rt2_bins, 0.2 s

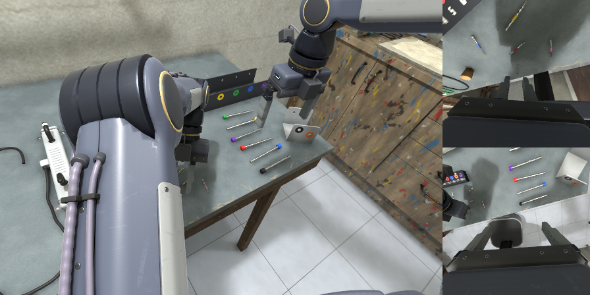R 482 -191 231, 0 0 -100, 0 -100 0, 110. L 484 43 57, -50 24 -83, -42 -91 0, 26. Camera 165 147 554, 60 -36 -72, -39 -91 14

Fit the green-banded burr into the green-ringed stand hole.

0 128 128 128 128 128 128 0 118 130 117 134 144 126 194
